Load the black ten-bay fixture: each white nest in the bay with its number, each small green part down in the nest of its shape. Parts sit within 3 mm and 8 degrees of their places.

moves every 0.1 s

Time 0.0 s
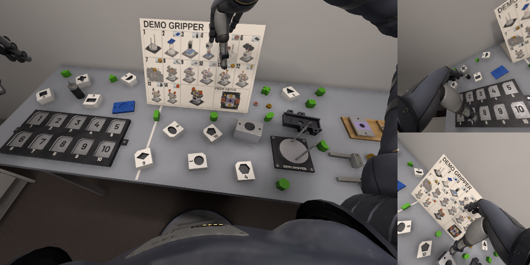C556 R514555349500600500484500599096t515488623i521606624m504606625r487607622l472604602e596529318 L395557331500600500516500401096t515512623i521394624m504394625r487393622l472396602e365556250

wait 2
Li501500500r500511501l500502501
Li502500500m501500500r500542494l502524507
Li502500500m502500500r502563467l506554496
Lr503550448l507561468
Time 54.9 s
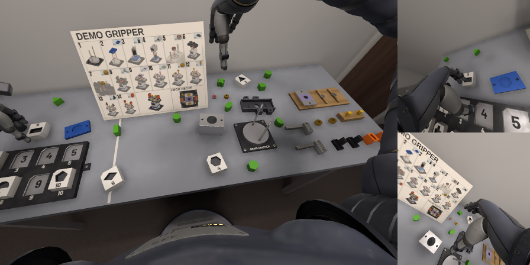C556 R514555349500600500484500599096t515488623i521606624m504606625r487607622l472604602e596529318 L365601321501600500573499432066t515494624i524413625m506413625r490460566l479461560e363550222

L476501524500457501500
L478503522499457501500
L481506520499457501500
L485517516499460501500
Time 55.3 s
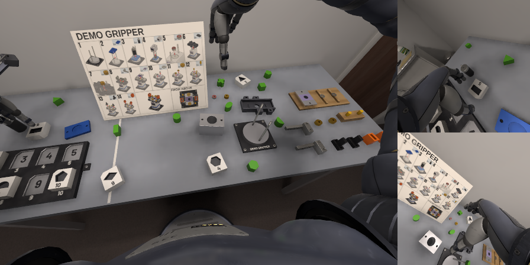C556 R514555349500600500484500599096t515488623i521606624m504606625r487607622l472604602e596529318 L357602330501600501598499480066t515494624i524413625m506413625r490460566l479461560e365561244

L489528513498463501500e514519544
L492529508498472501500e512514533
L495521505499482501500
L498512502500490501500
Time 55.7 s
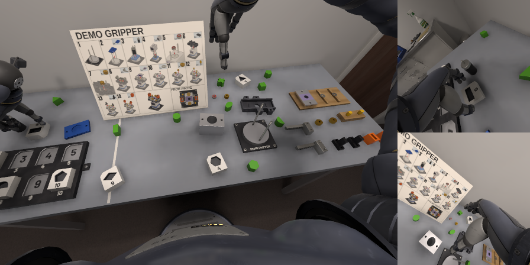C556 R514555349500600500484500599096t515488623i521606624m504606625r487607622l472604602e596529318 L352613334500600500597500524066t515494624i524413625m506413625r490460566l479461560e369567258

hold
hold
hold
L500508500
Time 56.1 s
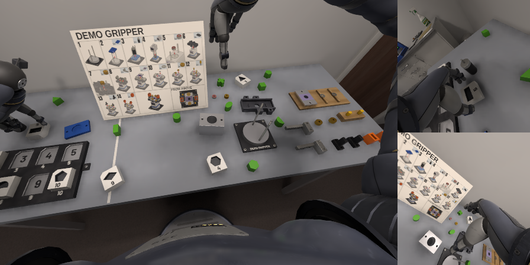C556 R514555349500600500484500599096t515488623i521606624m504606625r487607622l472604602e596529318 L353614334500600500597500525066t515494624i524413625m506413625r490460566l479461560e370568260

L500516499
L500518500
L500514500
L500508500
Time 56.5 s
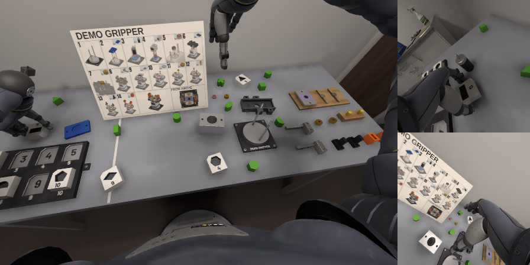C556 R514555349500600500484500599096t515488623i521606624m504606625r487607622l472604602e596529318 L353621334500600500597500525066t515494624i524413625m506413625r490460566l479461560e371570259

hold
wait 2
Lt500492500i500509500m500508500
Lt500488500i500512500m500512500
L500500500t500489500i500512500m500512500
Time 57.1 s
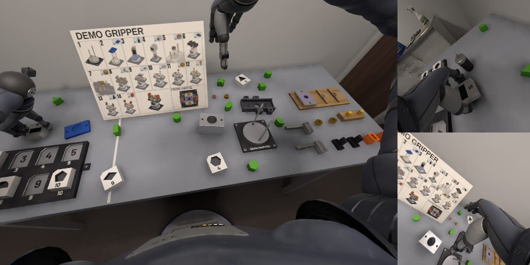C556 R514555349500600500484500599096t515488623i521606624m504606625r487607622l472604602e596529318 L352621334500600500597500525058t515490625i524418625m506417625r490460566l479461560e371570259

Lt500491500i500499500m500505500
Lt500495499i500502500m500502499
Lt501484498i499508499m500507498r500500498l500500498
L500499500t502474494i499515498m499514496r500500497l501500497
L500497499500501500500t502471493i499515497m499515496
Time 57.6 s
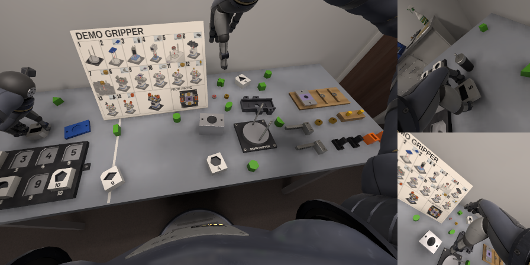C556 R514555349500600500484500599096t515488623i521606624m504606625r487607622l472604602e596529318 L352621334500600500597500525047t515485624i524423626m506423625r490460564l479461558e371570259

L501490499500505500500t502469492i499517496m499517495r500500497l501499497
L503483498500510500500r500500497
L506479497500520500500i498517497r500500497l500500498
L508480496500530500500i498516497r500500497l500500498
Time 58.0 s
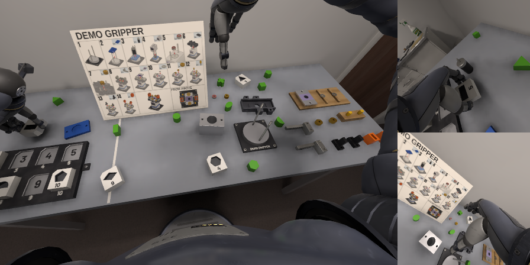C556 R514555349500600500484500599096t515488623i521606624m504606625r487607622l472604602e596529318 L354614333499600500600501503046t515484624i524424625m506423625r490460560l479460555e368568255

L511487494500537499500
L514495492500540499500r500499497l500499498
L517499491500541500500
L519500490500542500500
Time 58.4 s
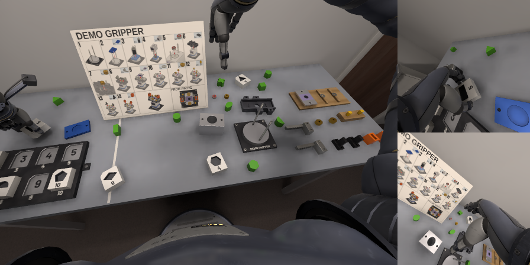C556 R514555349500600500484500599096t515488623i521606624m504606625r487607622l472604602e596529318 L360612330499600500585500447046t515484624i523423625m506423625r491459557l479460552e364561239

L522500488500542499500t502470493m500515496r499499499l500499498
L524499487500542499500
L525499487501542499500
L525500487501542499500t502471493i499515497r500499499
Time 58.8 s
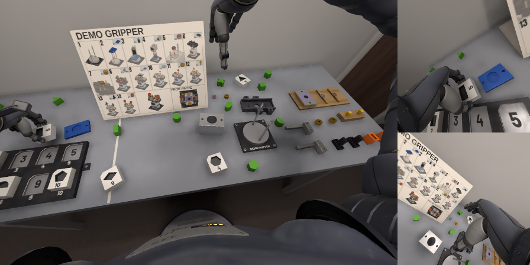C556 R514555349500600500484500599096t515488623i521606624m504606625r487607622l472604602e596529318 L371612324499600500537500407046t515484625i524423625m506423625r490458557l478459551e363552225

L524500487500542499500
L524500487500542499500t502472493m500514496r500499499
L524499488500541499500
L524499488500541499500
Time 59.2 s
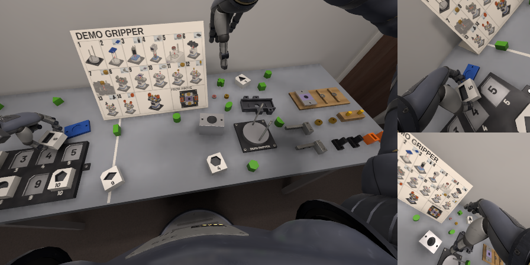C556 R514555349500600500484500599096t515488623i521606624m504606625r487607622l472604602e596529318 L380612319499600499484499401046t515485624i524424625m507423625r490457556l478459551e364547219

L523500489500542499500
L522500489500542499500
L519500491500542499500
L517500492500542499500
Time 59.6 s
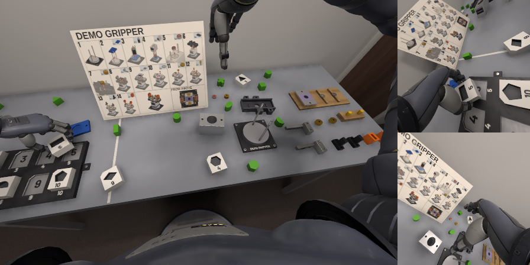C556 R514555349500600500484500599096t515488623i521606624m504606625r487607622l472604602e596529318 L389612315499600500430499428046t515485624i524424625m507423625r490457556l478459551e363550222

L514500493499541499500
L511500495499538499500e499515527
L508501497499530499500
L505502498499520500500
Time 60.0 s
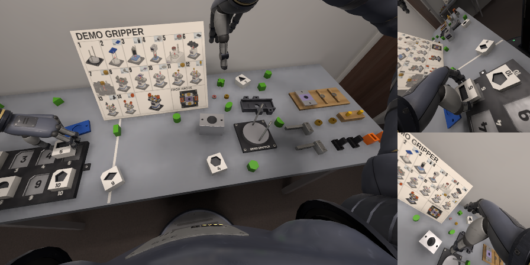C556 R514555349500600500484500599096t515488623i521606624m504606625r487607622l472604602e596529318 L394612312500600501403500475046t515485624i524424625m507423625r490457556l478459551e363556232

L503508498499510500500
L501510499500504500500
L500508499
L500503500
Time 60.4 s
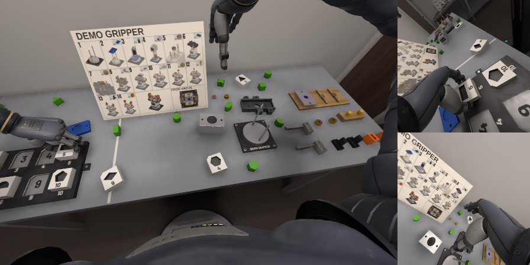C556 R514555349500600500484500599096t515488623i521606624m504606625r487607622l472604602e596529318 L394616312500600500401500484046t515485624i524424625m507423625r490457556l478459551e363558234

Lt503472493
hold
hold
L500502501500499500500
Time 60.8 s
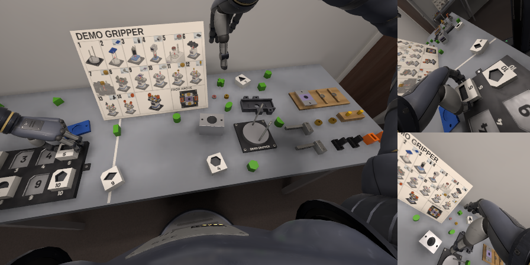C556 R514555349500600500484500599096t515488623i521606624m504606625r487607622l472604602e596529318 L394616312500600500401500484046t515485624i524424625m507423625r490457556l478459551e363558234

L500504502500498500500
L500505501
L500505500
L500505499
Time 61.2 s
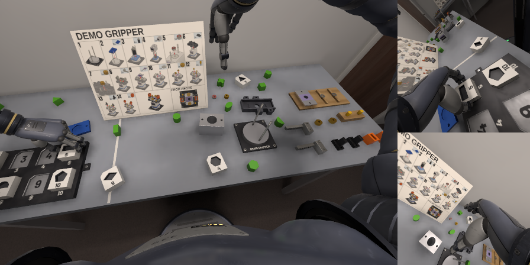C556 R514555349500600500484500599096t515488623i521606624m504606625r487607622l472604602e596529318 L394618312500600500402500482046t515485624i524424625m507423625r490457556l478459551e363559235

L500505499
L500503500
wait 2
Lt501485498i499507499m499507498
L500500500t501500500i500501500m500501500
L500499500t500501500i500498500m500499500
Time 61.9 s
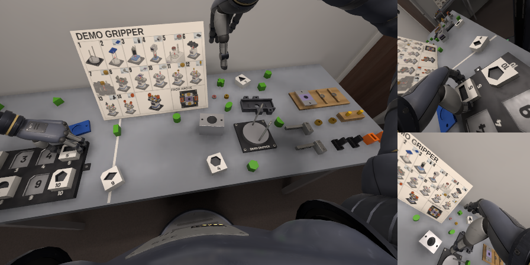C556 R514555349500600500484500599096t515488623i521606624m504606625r487607622l472604602e596529318 L394619312500600500402500482048t515486624i524423625m506423625r490457556l478459551e363559235

L500498500t500502500i500497500m500497500
L500497500t500503500i500496500m500496500
L500495500500499500500t500507500i500493500m500493500r500501502l500501501
L502490500500496500500t500509500i500490500m500490500r500502506l500502505
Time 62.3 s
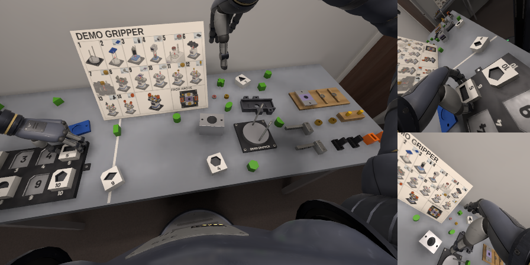C556 R514555349500600500484500599096t515488623i521606624m504606625r487607622l472604602e596529318 L394618312500600500402500482057t515490624i524418625m507418625r490458556l478459551e363559234

L505484501500491500500r500501505l500501504
L508472502500482500500t500503500r500501503
L512462503500473500500r500500502l501501504
L516462503500466500500t500499500r500500502l501501504
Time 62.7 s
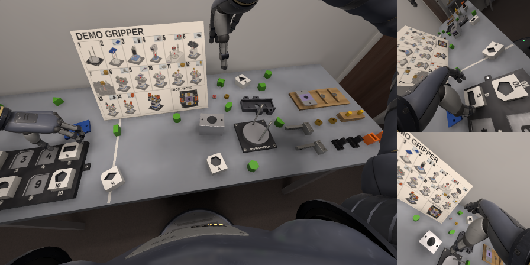C556 R514555349500600500484500599096t515488623i521606624m504606625r487607622l472604602e596529318 L397607313499600500409500458071t515497624i524411625m507410625r490459561l478460556e363554229

L519470504500463500500r500500502l501501504
L518482504500465499500r500500502
L515493504500469499500r500500502l500500501
L510498503500478499500r500500502
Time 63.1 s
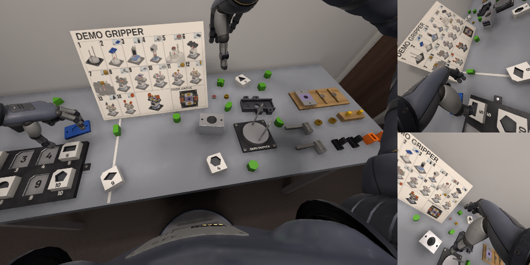C556 R514555349500600500484500599096t515488623i521606624m504606625r487607622l472604602e595529319 L405599315500600500441499419070t515496624i524411625m507410625r490459564l479461559e363549222

L506499502501486500500
L502500500501493500500
hold
hold
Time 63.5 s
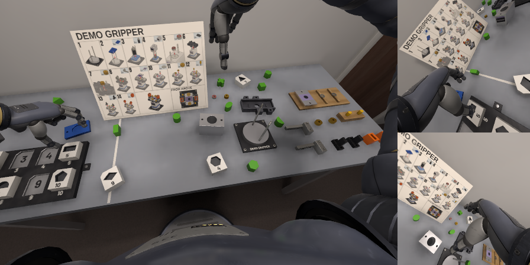C556 R514555349500600500484500599096t515488623i521606624m504606625r487607622l472604602e596529318 L406598315500600501452500412070t515496624i524411625m507410625r490459565l479461560e363549221

hold
hold
B500500495
B500500486
B500500474
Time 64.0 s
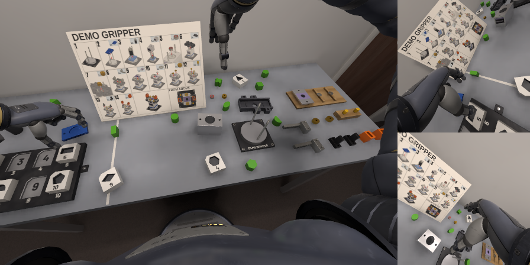C556 R514555349500600500484500599096t515488623i521606624m504606625r487607622l472604602e595529319 L406598315500600501452501412070t515496624i524411625m507410625r490459565l479461560e364549220

R502500500 L502500501 B500500464
B500500454
B500500446
R501500500 B500500439
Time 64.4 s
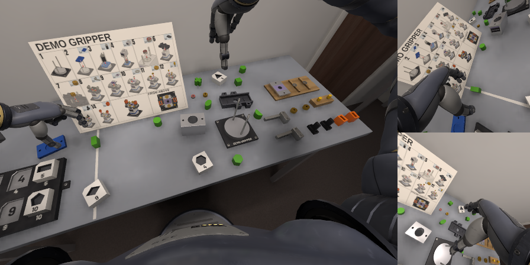C556 R514555349500600500484500599096t515488623i521606624m504606625r487607622l472604602e594529320 L406599316500600501452501412070t515496624i524411625m507410625r490459565l479461560e363549218

L501499501 B500500433
B500500427
R501500500 B500500423
B500500420
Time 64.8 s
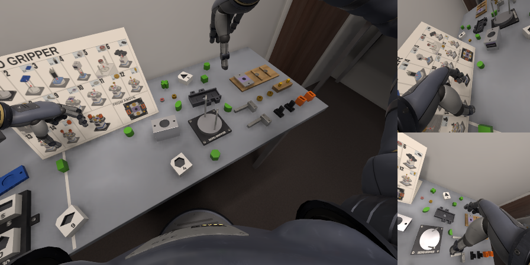C556 R514555349500600500484500599096t515488623i521606624m504606625r487607622l472604602e596529318 L407598316500600500452500412070t515496624i524411625m507410625r490459565l479461560e363549222

B500500418
B500500418
B500500420
B500500423
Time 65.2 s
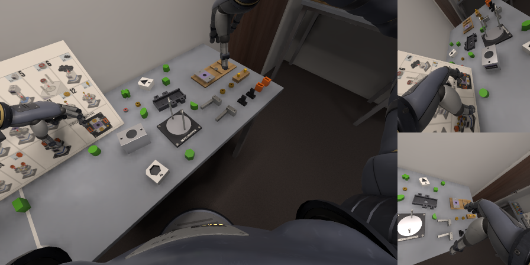C556 R514555349500600500484500599096t515488623i521606624m504606625r487607622l472604602e593529321 L407598316500600500452500412070t515496624i524411625m507410625r490459565l479461560e363549218

B500500428
B500500433
B500500440
B501500447
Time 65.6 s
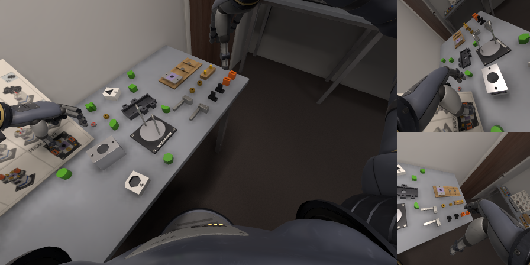C556 R514555349500600500484500599096t515488623i521606624m504606625r487607622l472604602e594529320 L407598316500600500452500412070t515496624i524411625m507410625r490459565l479461560e363549219

L499500499 B501500456
R499500500 B500500465
B500500475
B500500486
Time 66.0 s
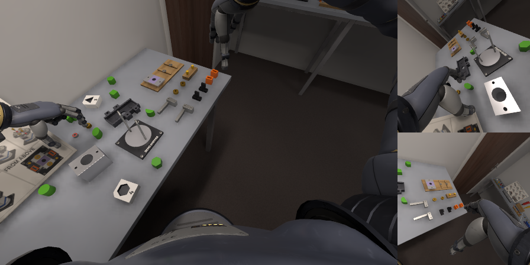C556 R514555349500600500484500599096t515488623i521606624m504606625r487607622l472604602e596529318 L406598316500600500452500412070t515496624i524411625m507410625r490459565l479461560e363549221

R498500500 L499500499
R498500500
hold
hold
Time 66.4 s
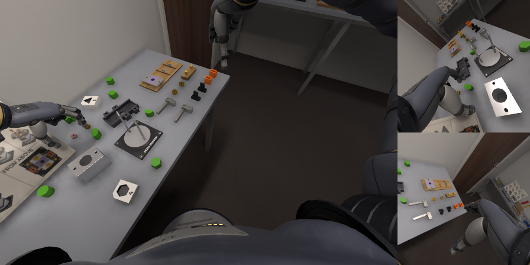C556 R514555349500600500484500599096t515488623i521606624m504606625r487607622l472604602e596529318 L406598316500600501452500412070t515496624i524411625m507410625r490459565l479461560e363549221

hold
L499500504500495500500
L497500509499488500500
L494500517499477500500
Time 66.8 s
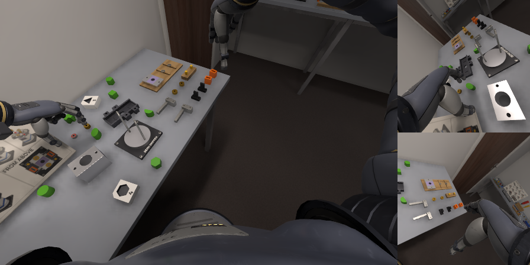C556 R514555349500600500484500599096t515488623i521606624m504606625r487607622l472604602e596529319 L405598318500600499463500407070t515496624i524411625m507410625r490459565l479461560e363550223

L492500526500467500500
L489499535501460501500
L486499542500457501500
L485500546500455501500
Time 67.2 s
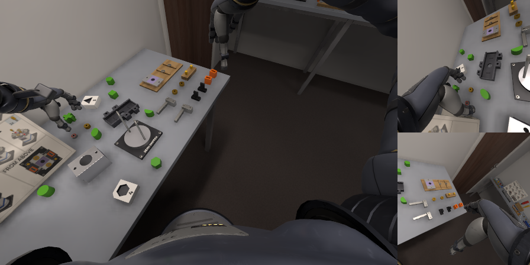C556 R514555349500600500484500599096t515488623i521606624m504606625r487607622l472604602e596529319 L401598331501600499513499401070t515496624i524411625m507410625r490459565l479461560e363558237

L485500547501455501500
L485499547501455501500e521517566
L485500546500455501500
L485504545500455501500
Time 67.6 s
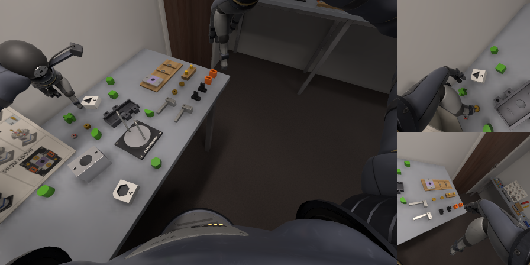C556 R514555349500600500484500599096t515488623i521606624m504606625r487607622l472604602e596529319 L393599353501600500577499436070t515496624i524410625m507410625r490459566l479461560e371566264

L486512544500456501500
L488525538500458501500
L491535530500462502500
L494532520500472502500
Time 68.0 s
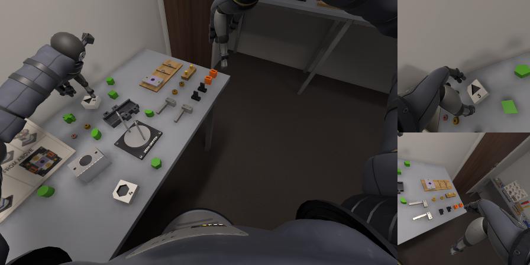C556 R514555349500600500484500599096t515488623i521606624m504606625r487607622l472604602e596529318 L388610368501600500599500489070t515496624i524410625m507410625r490459566l479461560e388572286

L496522512500482501500
L497511505500491501500
L499504501
L500501500500500500500
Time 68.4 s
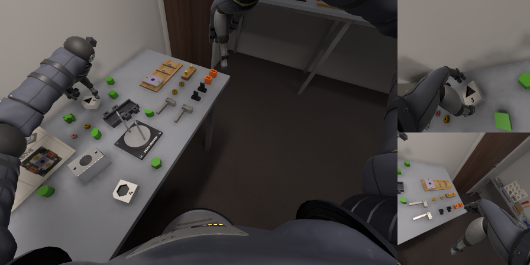C556 R514555349500600500484500599096t515488623i521606624m504606625r487607622l472604602e596529318 L387614370500600500600500501070t515496624i524410625m507410625r490459566l479461560e394573292

hold
L501501500
L501508501
L501515501
L500517501
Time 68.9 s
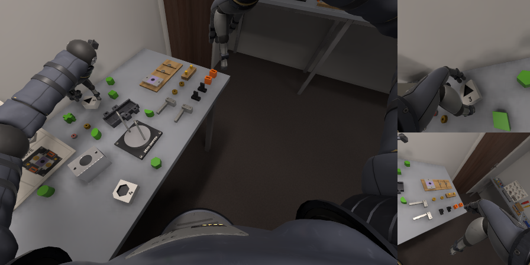C556 R514555349500600500484500599096t515488623i521606624m504606625r487607622l472604602e596529318 L388617371500600500600500500070t515496624i524410625m507410625r490459566l479461560e395575292

L500514500e500502499
L500508500
hold
hold
hold
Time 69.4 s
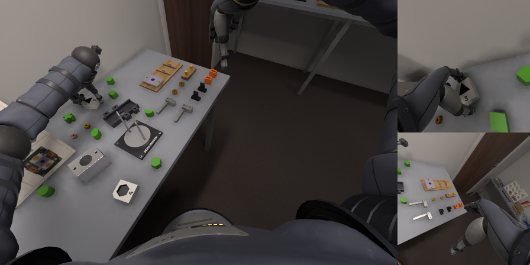C556 R514555349500600500484500599096t515488623i521606624m504606625r487607622l472604602e596529318 L388621371500600500600500500070t515496624i524410625m507410625r490459566l479461560e395575292

hold
hold
L500499500
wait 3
L501501500t500492500i500509500m500508500
Lt500488500i500512500m500512500
Lt500489500i500512500m500512500
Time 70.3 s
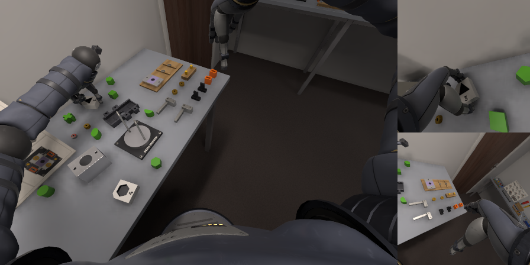C556 R514555349500600500484500599096t515488623i521606624m504606625r487607622l472604602e596529318 L388621371500600500600500500057t515489625i524418625m507417626r490459566l479461560e396575292

Lt500498500i499501500m500501500
Lt501486499i499505500m499504499r500500499l500499498
Lt501474496i499510499m499509497r500500497l501500497
L500499500t502470494i499514498m499513496l501499497
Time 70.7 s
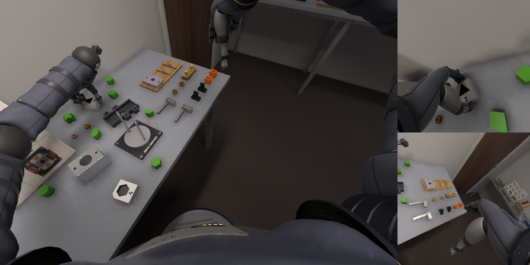C556 R514555349500600500484500599096t515488623i521606624m504606625r487607622l472604602e596529318 L388621371500600500600500500053t515487625i524419626m506419625r490459564l479461558e395575292

L500497498i499515498r500500497l501499497
L500490492500502500500t502470493i499518497m500517496r500500497
L501481483500505500500l500500498
L503467467500510500500r500500497l500500498
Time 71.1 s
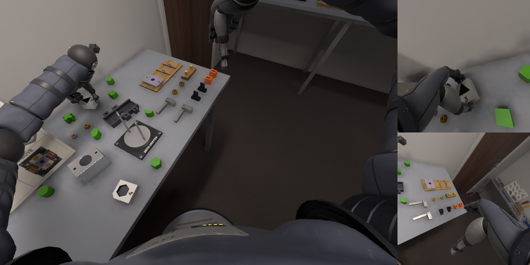C556 R514555349500600500484500599096t515488623i521606624m504606625r487607622l472604602e596529318 L388617367500600500600500497052t515487625i524420625m506420625r490459561l479460555e392575288

L504456452500515500500
L504451441500518500500t502469493m499515497r500499497l500499498
L505449436500520500500e457468447
L506449434499521499500e461455444
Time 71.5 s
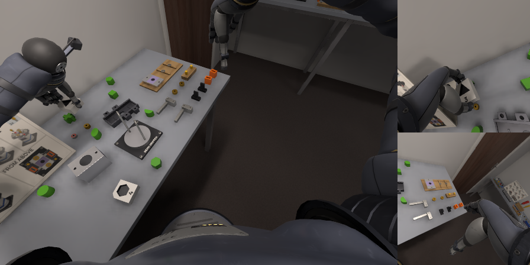C556 R514555349500600500484500599096t515488623i521606624m504606625r487607622l472604602e596529318 L390598344499600502596501472052t515487624i524420625m506420625r490459558l479459552e374567269

L506449433498520499500i498516497r499499499l500499499e470461443
L506450437498519499500
L505450445499517499500
L503455460499513499500t502470494i499516498r500499499l500500499
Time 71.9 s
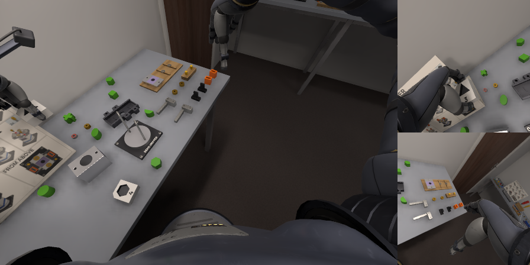C556 R514556349500600500484500599096t515488623i521606624m504606625r487607622l472604602e596529319 L393577318500600501585501447052t515487624i523420625m506420625r490458557l478458551e364554246

L502462475499508500500
L501477489499504500500
L501491498
hold
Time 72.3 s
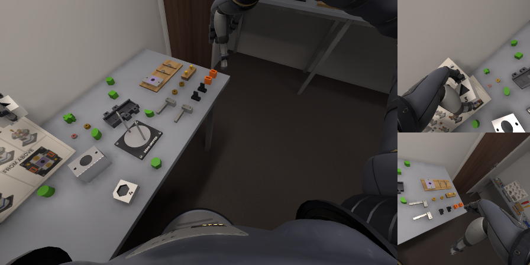C556 R514556349500600500484500599096t515488623i521606624m504606625r487607622l472604602e596529318 L393566311499600500580501441052t515487625i524420625m506420625r490457556l478458551e363551242

Lt502471494i499515498m500514497
hold
B494500507
Lt502472494 B483500520
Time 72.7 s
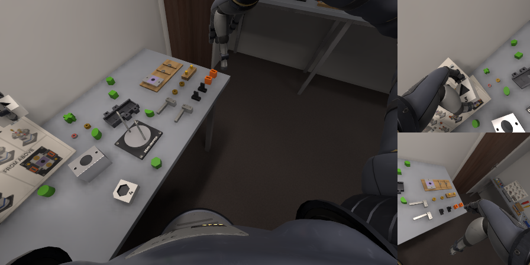C556 R514556349500600500484500599096t515488623i521606624m504606625r487607622l472604602e595529318 L393566311500600500580500441052t515487625i524420625m506420625r490457556l478458551e364551241

L499499497 B470499535
R498497494 B460498549
L499498493 B451497560
B444497567
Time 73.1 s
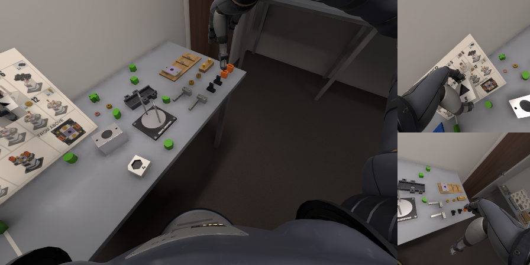C556 R513556349500600500484500599096t515488623i521606624m504606625r487607622l472604602e596529318 L393566311500600500580500441052t515487625i524420625m506420625r490457556l478458551e364551242

L501499499 B439496571
L501498499 B438496574
B438496573
R500500500 B441496568
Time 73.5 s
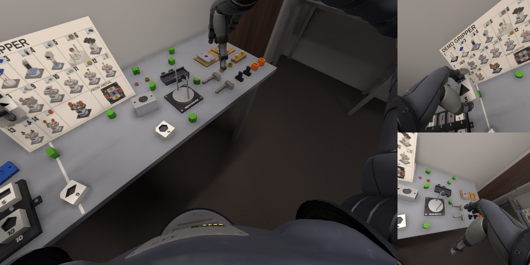C556 R513556349500600500484500599096t515488623i521606624m504606625r487607622l472604602e593529318 L393566311500600500580500441052t515487625i524420625m506420625r490457556l478458551e364551235

B447497562
B456497552
R502501502 L502500503 B466498540
B477499526
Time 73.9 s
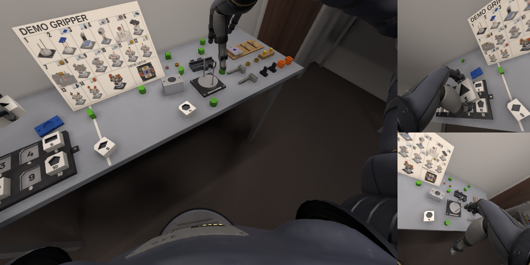C556 R513555350500600500484500599096t515488623i521606624m504606625r487607622l472604602e595529320 L393566311500600501580501441052t515487625i524420625m506420625r490457556l478458551e364551242

R502501503 L502501504 B489499511
L502501504499500500500
hold
hold
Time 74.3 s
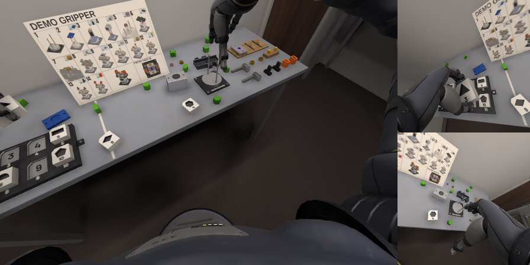C557 R513556349500600500484500599096t515488623i521606624m504606625r487607622l472604602e595529318 L393566311500600500580500441052t515487625i524420625m506420625r490457556l478458551e363551242

hold
L500498498
hold
hold
